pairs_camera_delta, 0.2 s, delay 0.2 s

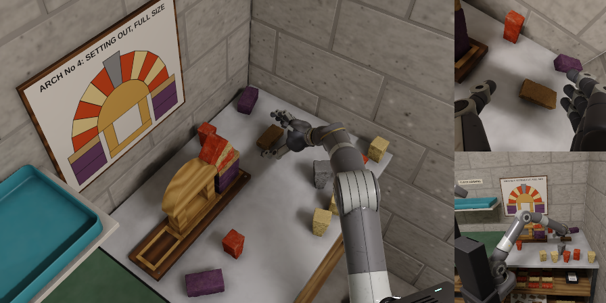R 171 -58 1688, -63 -4 78, 38 -89 26, 126, tips 0 -76 176, 30 73 178, 0 74 178, -30 74 178. Base. Camera 1376, -1 -64 -77

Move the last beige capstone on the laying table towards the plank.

position x=+14 y=-29 z=+56 rotation rx=-5.8 ry=-5.1 rz=+10.6 grip=+1 thumb thumb_x=+0 thumb_y=+0 thumb_z=+0 index index_x=+0 index_y=+0 index_z=+0 middle middle_x=+0 middle_y=+0 middle_z=+0 ring ring_x=+0 ring_y=+0 ring_z=-1 | base forward=+0 left=+0 turn_left=+0.0
